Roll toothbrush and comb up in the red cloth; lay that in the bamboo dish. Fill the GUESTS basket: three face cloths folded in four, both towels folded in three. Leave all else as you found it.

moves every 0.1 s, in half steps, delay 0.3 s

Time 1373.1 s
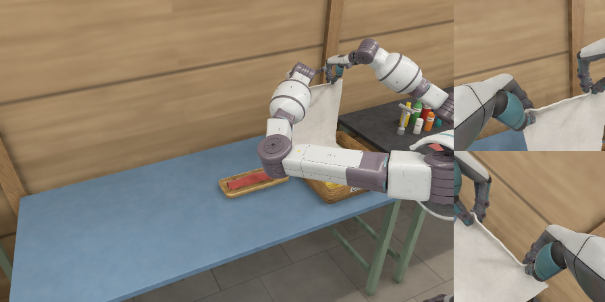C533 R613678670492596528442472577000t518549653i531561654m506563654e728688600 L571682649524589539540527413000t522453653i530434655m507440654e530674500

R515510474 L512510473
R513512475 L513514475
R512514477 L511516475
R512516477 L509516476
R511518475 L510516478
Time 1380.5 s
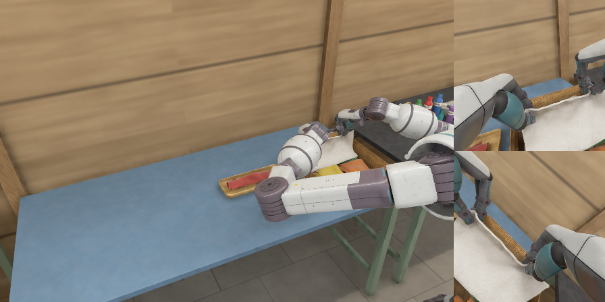C533 R627735642495597524441478578000t518549653i531561654m506563654e754720583 L585739620525590535541523412000t522453653i530434655m507440654e526698474

hold
R500500500
hold
hold
hold
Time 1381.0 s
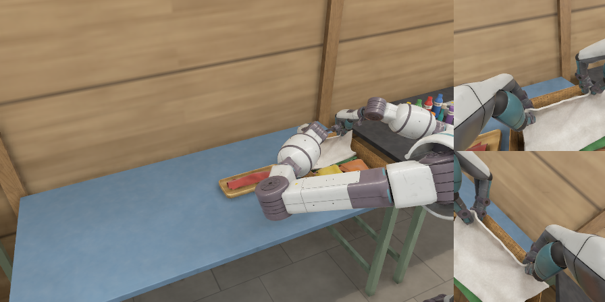C533 R626737644495597524441477578000t518549653i531561654m506563654e753720583 L584740622525590535541522412000t522453653i530434655m507440654e527698476

hold
hold
hold
R498504505497498499500 L497504503499500498500
R496508511 L495508509497500497500
R493512514497498499500 L493512514495498498500
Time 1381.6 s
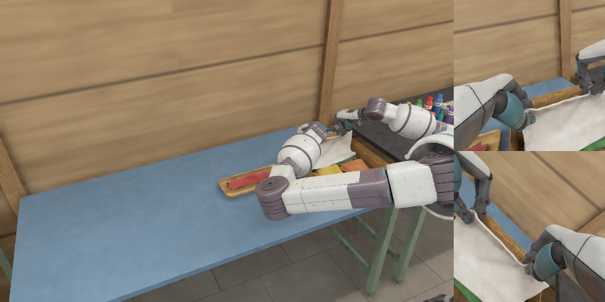C533 R626737644495597524441477578000t518549653i531561654m506563654e753720583 L584740622525590535541522412000t522453653i530434655m507440654e527698476

R492516517497498497500 L494514516494498496500e502494519
R491516519497498497500 L494514516492498497500
R491518519497498497500e486492508 L491514515492496497500
R491516519497498497500 L491516515492496497500
R493518518497498497500 L491518515491498495500
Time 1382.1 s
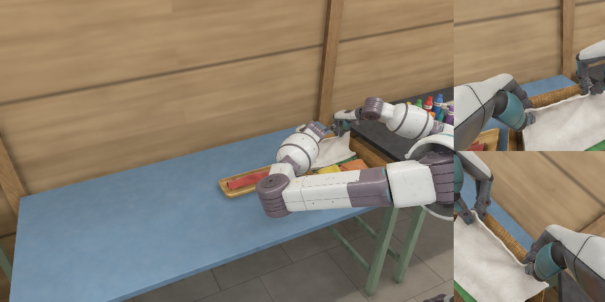C533 R624740647496598522440481577000t518549653i531561654m506563654e751720584 L583743625527591531543518411000t522453653i530434655m507440654e527698479

R492520517497498497500 L494518516491498495500
R492520517497498497500 L492518517492498497500
R492522517496498495500 L491518515492498497500
R492522517496498495500 L493520514491496495500
R493522514497498497500 L492522512491496495500
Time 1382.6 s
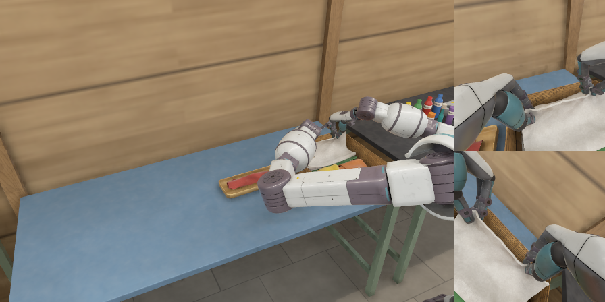C533 R622745652499598518438485577000t518549653i531561654m506563654e747719585 L581748629530592524546509412000t522453653i530434655m507440654e529698484

R493522514497498497500 L492522512491498495500
R493522514497498497500 L492520512491498495500
R495522513497496497500 L492520512492498497500
R496522511497498497500 L494520511494498496500
R495520509497498497500 L495518509494498496500
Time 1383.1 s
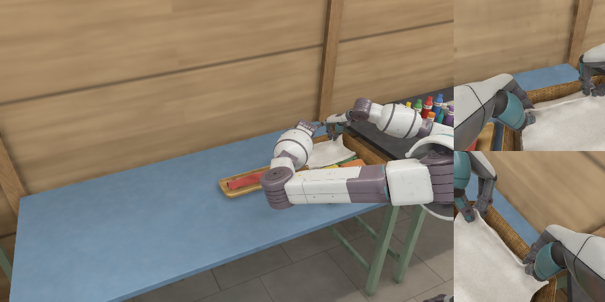C533 R620751656502599514436490576000t518549653i531561654m506563654e742719586 L579753632534593517548499412000t522453653i530435655m507440654e532699489

R494514507497498497500 L494514507495498498500e506494513
R498510505 L496510506497498497500
L499504503497500499500
hold
R501498502
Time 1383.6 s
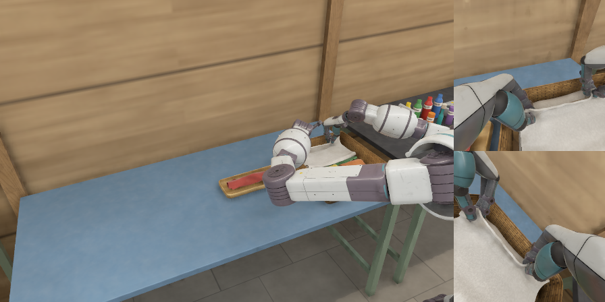C533 R618756659504599510435495575000t518549653i531561654m506563655e738718586 L578758635536592513550492413000t522453653i530435655m507440654e534699494

L497498499
hold
hold
R500498500502500499500 L499498503
R500494500503500501500t506523490i498486493m501494496 L496496506t503474489i499516492m500504496
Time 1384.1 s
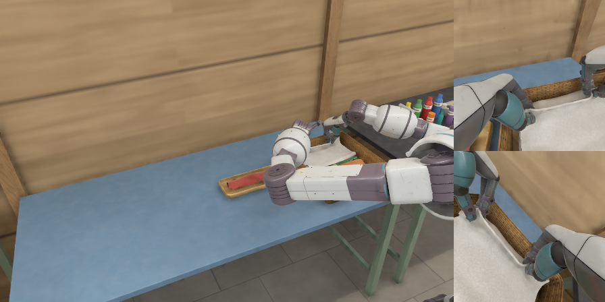C533 R619756659504599510435495575000t518549653i531561654m506563655e738718586 L578759635537592512549491413000t522453653i530435655m507440654e534698494

R501490502503500503500t504504497i499504499m500507499 L496492511t501493496i500498498m499491499
R501488502506500504500t503489501i499516501m500514500 L496490511t500509499i500487499m499486500
R501490502t503485501i499519501m500515500 L495492509t499513501i500486500m500484501
R500494500503498501500t504484502i499517500m500513500 L498496505t499515502i500487500m500484502
Rt501492500i500507499m500506500 L500500504t499507501i500495500m500492501
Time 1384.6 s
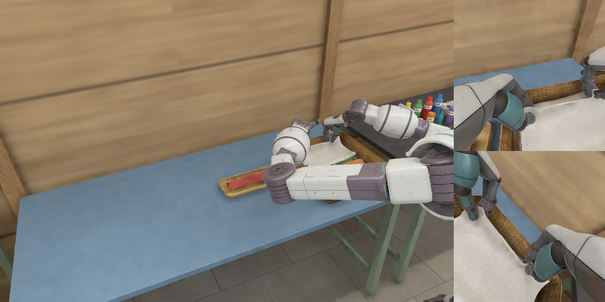C533 R618755659503599513435492575000t518549652i530565654m506568654e738719586 L577757636537592512549491413000t522452652i530431655m506435653e535698495

Rt500499500i500501499m500501500 Lt500501500
Ri500498500 L500500500i500501500m500501500
hold
hold
hold
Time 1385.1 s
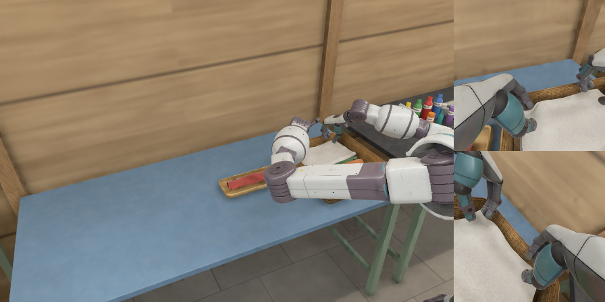C533 R618754659502599515434490575026t522535653i530582654m506581654e740719586 L576757637537592512549491413026t521465653i530419654m506419654e535698497

R498494501 L497494508
R499486503 L493488514
R499478503 L493478518
R499472503e500484511 L491472519
R500466504 L488466518
R504464505 L489466514m500499500
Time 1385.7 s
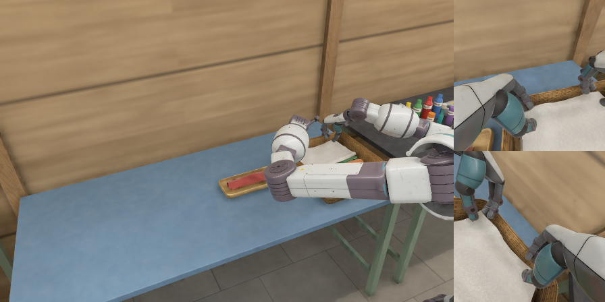C533 R618752660502599515434490575024t522536653i529581654m506580654e739718586 L575755639537592512549491413024t521464653i530419654m506421654e536697498

R506462504500502500500 L492462508
R507462501 L494458501501500502500e492476501
R508462499498502501500 L494458496500502504500
R511462500498504501500 L493458494498502505500
R513462499499506503500 L490460493499504507500
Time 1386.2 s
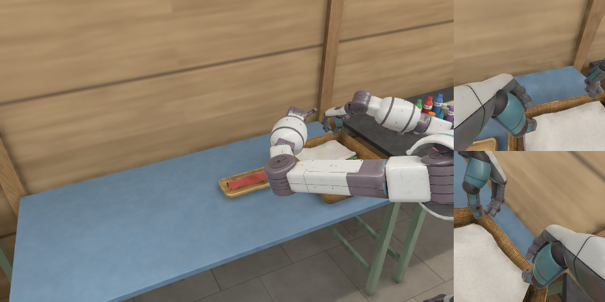C533 R619742661501599515435490575024t522536653i529581654m506580654e740714589 L573745643537592512549491413025t521464653i530419654m506420654e536694501

R514464496497508503500 L490462491498504510500
R513466494496508502500 L491462489499504512500
R515466494496510502500 L494460487497506512500
R516468493497510503500e511488506 L493464484496506515500
R518470492497510503500 L493464484498506514500e489468496
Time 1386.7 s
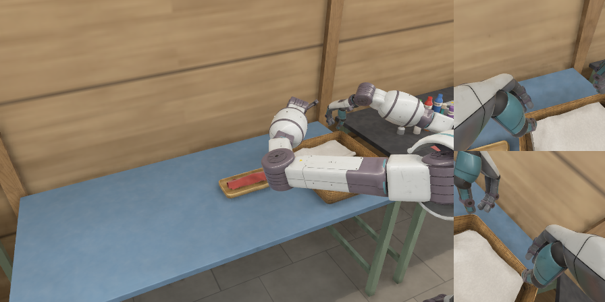C533 R622732660500599513439490579024t522536653i529581654m506580654e741711590 L570734641530595510547494412025t521464653i530419654m506420654e533687500

R520472491497512503500 L494466481498506514500
R518474490495512504500 L495468478496508515500
R516480491495510502500 L497474477496506515500
R515480494496508502500 L496478482497506512500
R510484493498506501500 L496482486498504510500
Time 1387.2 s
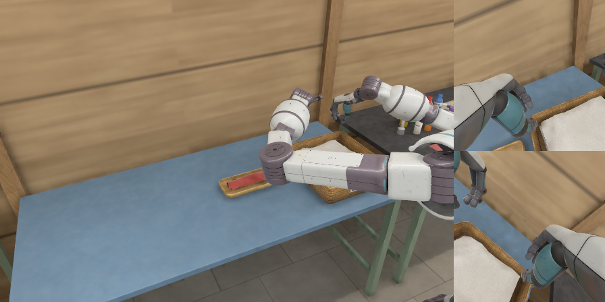C533 R627723657498599511448490585024t522536653i529581654m506580654e744709591 L568724636517598506543498410025t521464653i530419654m506420654e531680499

R507492495498504501500 L499490487499502507500
R504496498 L499494494499502503500
R502498499500502500500 L499498498
hold
hold
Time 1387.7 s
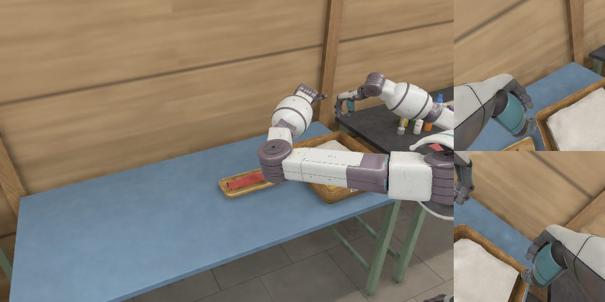C533 R630720655496600508453491588024t522536653i529581654m506580654e746708591 L567720631508600504539501408025t521464653i530419654m506420654e529676497

R510496487t500497500i500502500m500503500 L504496483t500503500i500498500m500497500
R521492473499500498500t500494500i500506500m500506500 L506490464499500503500t500506500i500494500m500494500
R533486461497502499500t500491500i500509500m500509500 L510486448t500509500i500491500m500491500
R541482454t500489500i500511500m500511500 L510482439t500511500i500489500m500490500e477486458
R543482448497502499500t500489500i500511500m500511500 L511482432499500503500t500511500i500489500m500489500e477484453
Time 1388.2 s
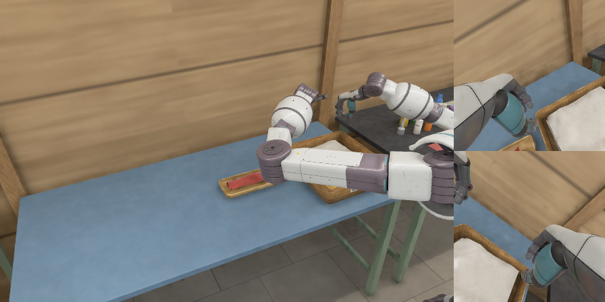C533 R631719654496600508454491588027t522534653i529581654m506582654e747709590 L567719629508600504539500408027t521466653i530418654m506418654e528676496

R545482448497502497500t500488500i500511500m500511500 L510482428t500512500i500489500m500489500e479486452
R545480448495502498500t500488500i500511500m500511500 L511480430496500502500t500512500i500489500m500489500e481488452
R547484447495502498500t500488500i500511500m500511500 L510484428496500502500t500512500i500489500m500489500e482488453
R547480447497504497500t500489500i500511500m500511500e541490493 L512480429t500511500i500489500m500489500e484484453
R546484445t500489500i500511500m500511500 L512482427496500502500t500511500i500489500m500488500
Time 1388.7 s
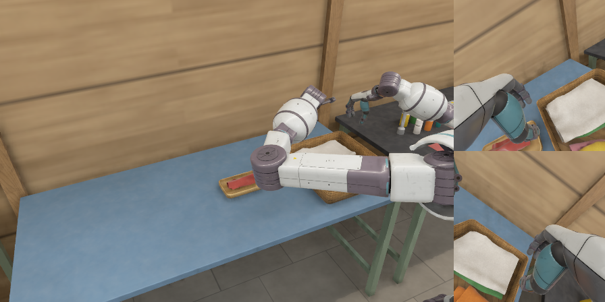C533 R643714640497600507455493589059t521518653i529598654m506598654e758709588 L570714611505600504539501408059t521482653i530402654m506402654e522673484

R547478447495502498500t500489500i500511500m500511500 L512480427t500511500i500489500m500488500
R547484447495502498500t500488500i500511500m500511500 L512484427496500502500t500512500i500489500m500489500
R545482448495502498500t500488500i500509500m500511500 L511482430497500503500t500512500i500489500m500489500
R547482447495504498500t500489499i500511499m500511500 L512482429t501511499i500493501m500489500e491480456
R546480445t500492498i500509499m500510500 L512482429496500502500t501508498i500495500m500491500
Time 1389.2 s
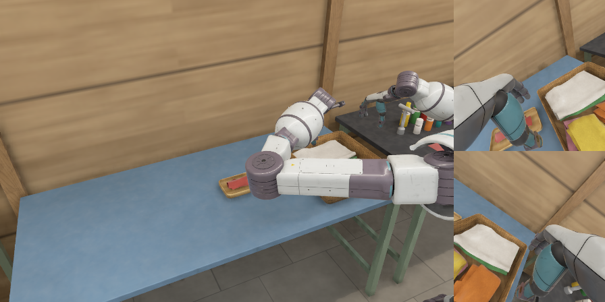C533 R655709625498600504458495590094t521501653i530616655m506615654e769708585 L573709591504600503539501408095t521499653i530384654m506384655e518670470

R547480447497502497500i500505499 L511480430496500502500i500495499m500494500
R542484451496502495500i500502500 L510484434496500502500t500503499
R536486458497502497500e531480495 L509486441496500502500
R527488466e534466498 L507490456
R521490478497502497500e531460502 L504492470
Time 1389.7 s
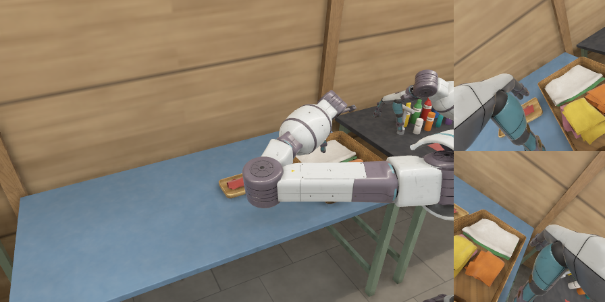C533 R668704610499600502460498592119t521487652i530629654m506630654e780706581 L576704572501600502539501408119t522513652i530372654m506370655e515666456

R512494488e519472503 L502494484
hold
L498502501498502501500
L499500503
hold
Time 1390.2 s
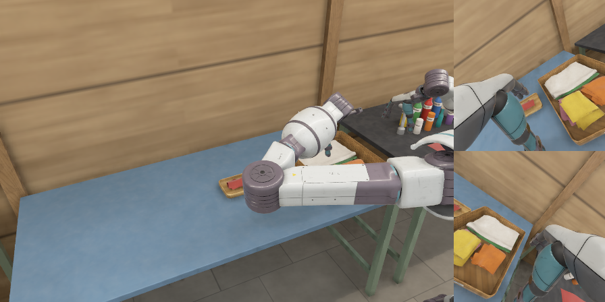C533 R674702603500600500461500592119t521486651i530630653m506630654e788699581 L577702562500600501539501408119t521514651i530370654m506370655e514664448

hold
hold
hold
hold
hold
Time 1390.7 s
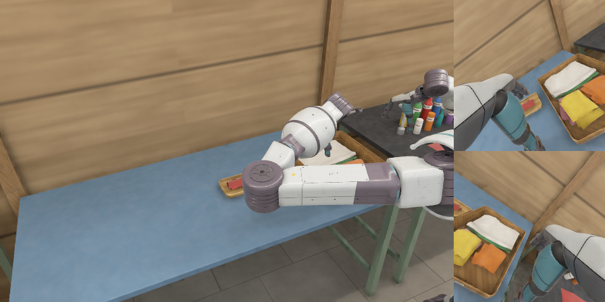C533 R674702604501600500461500592119t521486651i530630653m506630654e787699581 L577702563500600500539500408119t521514651i530370654m506370655e514664449

hold
hold
hold
hold
hold
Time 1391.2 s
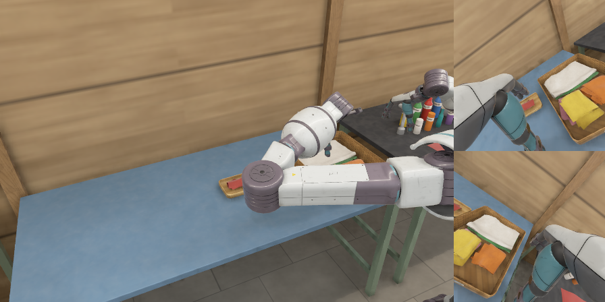C533 R674702604501600500461500592119t521486651i530630653m506630654e787699581 L577702563500600500539500408119t521514651i530370654m506370655e514664449

hold
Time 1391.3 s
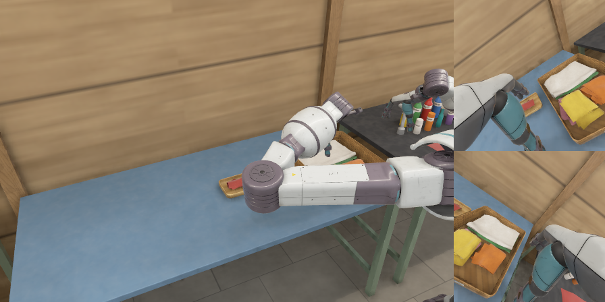C533 R674702604501600500461500592119t521486651i530630653m506630654e787699581 L577702563500600500539500408119t521514651i530370654m506370655e514664449

hold
hold
hold
hold
hold
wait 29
done
